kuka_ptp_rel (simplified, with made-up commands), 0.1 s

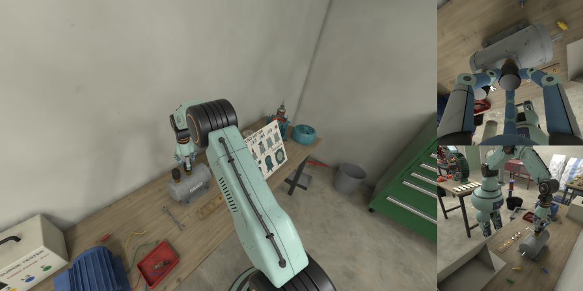R joints 15 48 71 1 57 129, 599 -164 205, 0 0 -100, -81 -58 0, 33, tips 0 -24 146, 20 12 146, -22 13 145. Torso joints 322. Base. Camera 30 151 826, 57 -54 -62, -69 -73 0

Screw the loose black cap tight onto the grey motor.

PTP_REL {A1 0.08, A2 0.08, A3 -0.16, A4 0.21, A5 0.22, A6 -0.45}
GRIP(18.2)
SET_thumb({thumb_x 0.0, thumb_y -3.6, thumb_z 2.8})
SET_index({index_x 3.5, index_y 1.9, index_z 3.4})
SET_middle({middle_x -3.2, middle_y 1.8, middle_z 3.5})
